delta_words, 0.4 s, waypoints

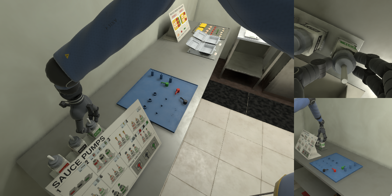R -275 592 366, 1 100 0, 16 0 99, 38, tips 0 -31 176, 15 30 178, -15 30 178. Base. Camera 729, 0 74 67, 100 -1 0

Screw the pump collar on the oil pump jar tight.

R left 2 away 1 tipaway 1 cw 47 close 15t500510497i500492498m500491498 B500500500
